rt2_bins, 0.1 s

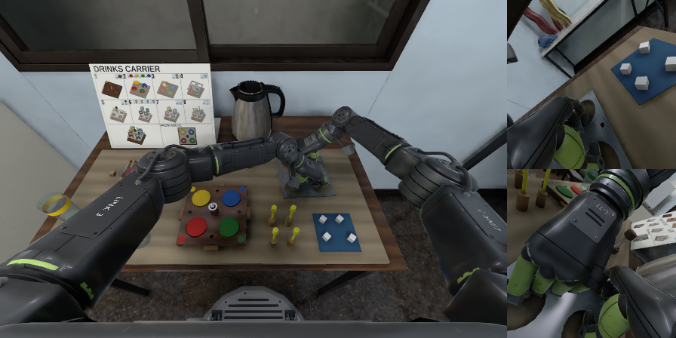R 567 -175 7, 0 0 -100, -6 100 1, 19, tips 16 23 106, 17 70 107, 6 43 73, -10 40 66, -21 39 59. L 471 -182 8, 0 0 -100, -7 100 0, 18, tips 17 -24 106, 17 -70 107, 6 -44 74, -10 -40 65, -21 -39 59. Base. Head 0 52. Camera 99 -2 586, 62 0 -78, 0 -100 0

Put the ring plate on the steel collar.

0 128 128 128 128 128 128 214 128 129 128 128 126 128 128 128 127 128 128 128 128 128 127 128 128 128 128 128 128 216 128 126 128 128 130 128 128 128 128 128 128 127 128 128 128 128 128 128 128 128
